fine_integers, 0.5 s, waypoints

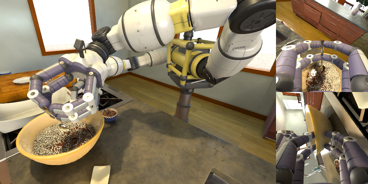R 784 525 101, 14 92 -38, -8 -37 -93, 26, tips 29 -30 234, 29 22 234, -29 20 234, -29 -26 234. L 783 767 247, 39 78 -49, 92 -30 26, 5, tips 29 16 210, 29 -14 211, -29 -12 211, -29 13 211. Camera 591 1095 466, -11 -90 -43, -99 11 3
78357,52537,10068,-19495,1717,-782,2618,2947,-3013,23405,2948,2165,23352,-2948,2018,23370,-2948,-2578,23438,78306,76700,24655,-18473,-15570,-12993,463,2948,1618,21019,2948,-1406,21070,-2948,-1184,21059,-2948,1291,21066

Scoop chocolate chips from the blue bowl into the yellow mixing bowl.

78381,52512,10112,-19332,1777,-909,1235,2948,-2590,23284,2948,1621,23161,-2948,1538,23183,-2948,-1918,23214,77572,74179,25703,-17490,-12798,-16175,0,2948,666,20468,2948,140,20173,-2948,164,20209,-2948,-13,20317
